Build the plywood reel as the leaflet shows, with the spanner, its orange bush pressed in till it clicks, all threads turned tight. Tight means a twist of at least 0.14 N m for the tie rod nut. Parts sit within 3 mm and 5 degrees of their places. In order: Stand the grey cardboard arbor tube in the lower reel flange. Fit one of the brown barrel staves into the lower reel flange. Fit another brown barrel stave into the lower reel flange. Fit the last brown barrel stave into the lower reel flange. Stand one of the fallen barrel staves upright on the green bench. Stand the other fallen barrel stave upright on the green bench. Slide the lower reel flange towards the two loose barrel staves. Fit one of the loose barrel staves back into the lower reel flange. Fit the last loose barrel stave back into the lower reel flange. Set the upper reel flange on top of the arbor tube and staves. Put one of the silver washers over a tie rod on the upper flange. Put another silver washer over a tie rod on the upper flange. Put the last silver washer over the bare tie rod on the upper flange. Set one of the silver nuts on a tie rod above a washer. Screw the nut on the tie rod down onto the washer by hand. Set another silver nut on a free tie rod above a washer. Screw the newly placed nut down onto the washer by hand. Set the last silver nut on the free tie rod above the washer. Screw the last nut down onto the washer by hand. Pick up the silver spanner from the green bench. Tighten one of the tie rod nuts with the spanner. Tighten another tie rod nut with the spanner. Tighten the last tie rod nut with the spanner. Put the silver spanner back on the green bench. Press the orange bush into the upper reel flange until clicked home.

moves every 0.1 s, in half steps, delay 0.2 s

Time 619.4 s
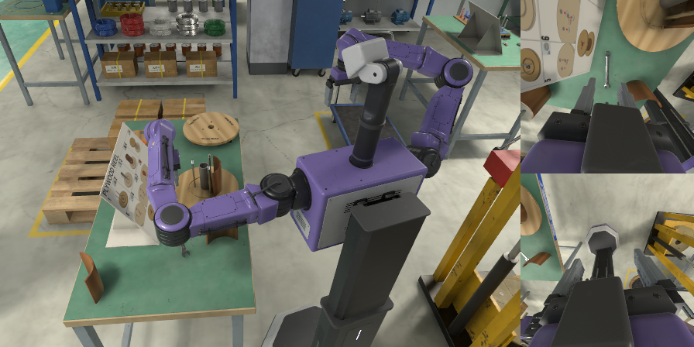C541 R578674549500600500594500534094e657632524 L422724483500600500597500524042e451685407

L409496376498490501500
L408496377500488500500
L409498378500488500500
L410498377500490500500
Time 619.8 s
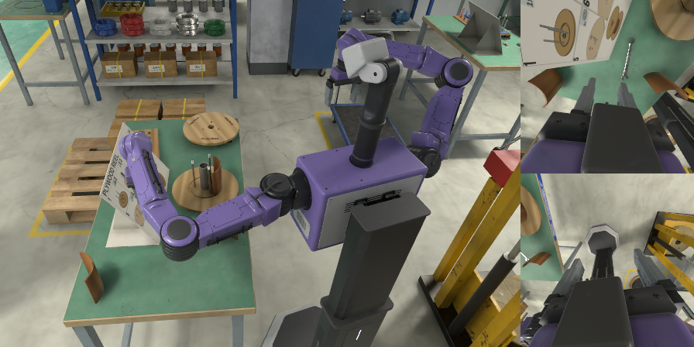C541 R578674549500600500594500534094e657632524 L410724466500600500596500528042e456686397

L410498377498490501500
L410500377498490501500
L410504377498490501500
L413520383498490501500
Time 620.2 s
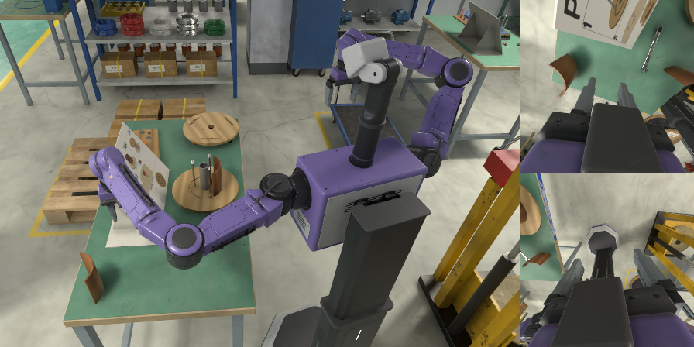C541 R578674549500600500594500534094e657632524 L396724446500600500594499534042e459687394

L420546392498490501500
L435572414498492501500
L454596439498494501500
L473598463e500526503
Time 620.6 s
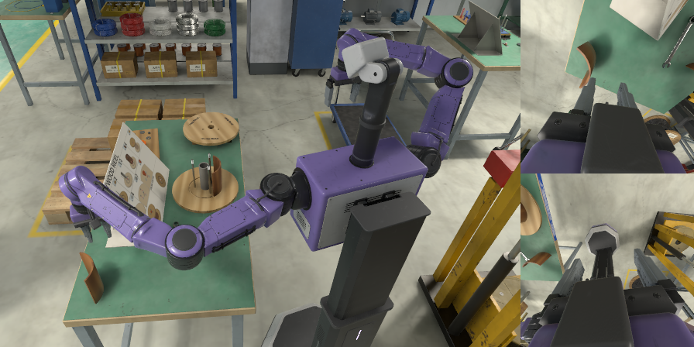C541 R578674549500600500594500534094e657632524 L383729429501600500592499539042e458689395

L486584483500496503500
L495558494500498503500
hold
hold
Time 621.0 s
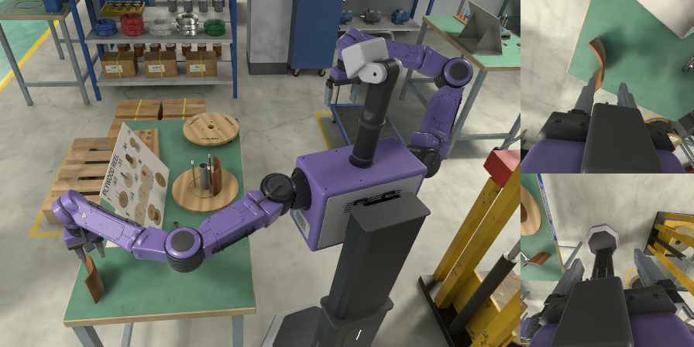C541 R578674549500600500594500534094e657632524 L380743424501600500591499541042e458692395

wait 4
L500500500
hold
hold
L491506502500496500500
